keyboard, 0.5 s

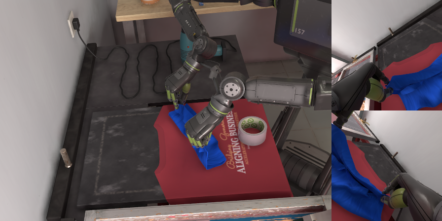R -31 880 1014, -9 100 -4, -88 -10 -46, 0, tips 17 37 126, 20 53 126, 6 44 64, -10 41 57, -22 41 51. L 33 836 779, 5 100 1, 96 -5 28, 1, tips 16 -32 125, 18 -51 126, 7 -45 63, -10 -43 56, -22 -42 51. Camera 946, -6 66 74, 100 8 0

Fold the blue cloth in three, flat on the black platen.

R> d7 r76 w7 i2 q1 l4 ring 0 1 0 L> d3 r40 s1 x1
